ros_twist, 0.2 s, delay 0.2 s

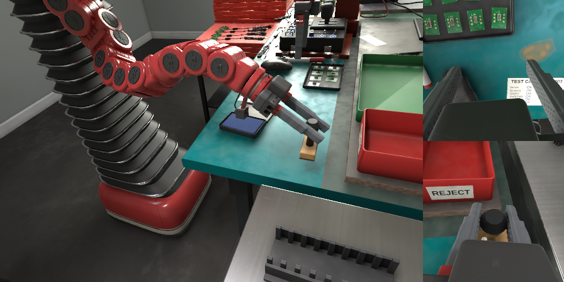R 810 -290 97, 85 -14 -50, -17 -99 0, 28. L 707 84 113, 0 0 -100, 0 -100 0, 80. Camera 832 -756 450, -39 68 -62, 91 40 -13

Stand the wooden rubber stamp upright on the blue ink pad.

right_twist: {linear: {x: -0.097, y: 0.060, z: 0.011}, angular: {x: -0.01, y: 0.00, z: 0.62}}
right_gripper: {position: 0.000}
left_twist: {linear: {x: 0.000, y: 0.000, z: 0.000}, angular: {x: 0.00, y: 0.00, z: 0.00}}
left_gripper: {position: 0.080}
